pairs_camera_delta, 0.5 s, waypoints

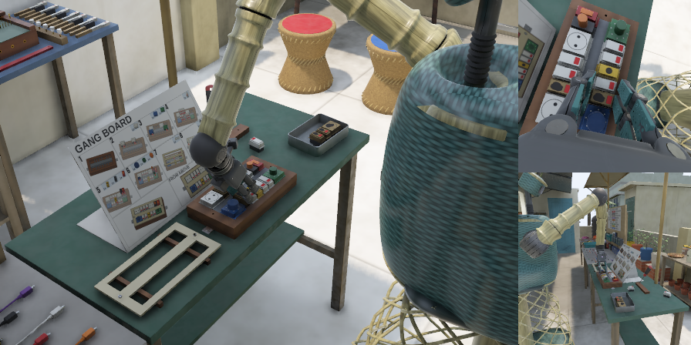R -43 44 1682, 33 43 84, 81 33 -48, 41. Base. Camera 1905, -2 -81 -59

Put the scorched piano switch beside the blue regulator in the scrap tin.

position x=+16 y=-58 z=-12 rotation rx=-0.2 ry=+0.5 rz=+0.0 grip=-9 | base forward=+0 left=+0 turn_left=+0.0
